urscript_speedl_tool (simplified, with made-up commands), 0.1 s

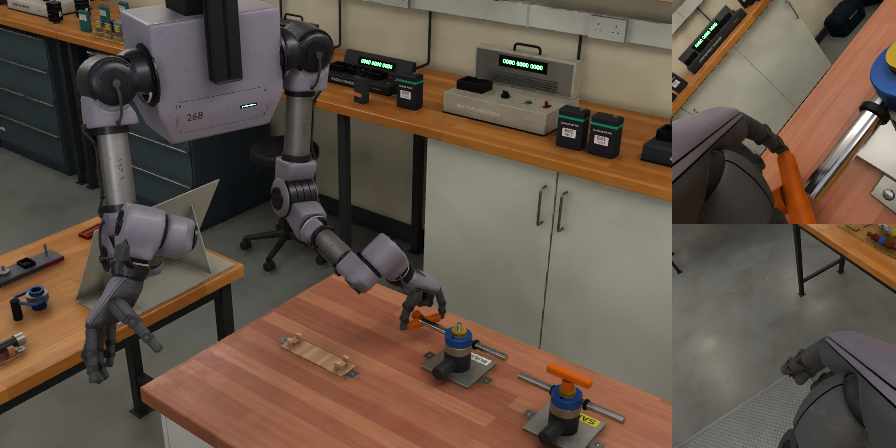R -358 816 1160, 40 73 -56, -89 45 -5, 96, tips 15 -12 123, 26 105 124, 5 106 125, -16 106 122, -40 102 103. L 175 1050 1643, -4 100 8, -85 1 -53, 57, tips 15 2 125, 25 -96 126, 5 -43 64, -12 -42 57, -27 -39 52. Base. Camera 2024, -1 44 90, 100 2 0

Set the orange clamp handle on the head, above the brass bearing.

right: speedl(in_tool([0.000, 0.000, 0.000, 0.00, 0.00, 0.00]), a=5)
right: rq_move(0)
right: set_thumb([0.000, 0.000, 0.000])
right: set_index([0.000, 0.000, 0.000])
right: set_middle([0.000, 0.000, 0.000])
right: set_ring([0.000, 0.000, 0.000])
right: set_little([0.000, 0.000, 0.000])
left: speedl(in_tool([0.046, 0.001, -0.112, -0.02, 0.37, 0.68]), a=5)
left: rq_move(142)
left: set_thumb([0.000, 0.000, 0.000])
left: set_index([0.000, 0.000, 0.000])
left: set_middle([0.000, 0.000, 0.000])
left: set_ring([0.000, 0.000, 0.000])
left: set_little([0.000, 0.000, 0.000])
set_base([0.000, 0.000, 0.00])
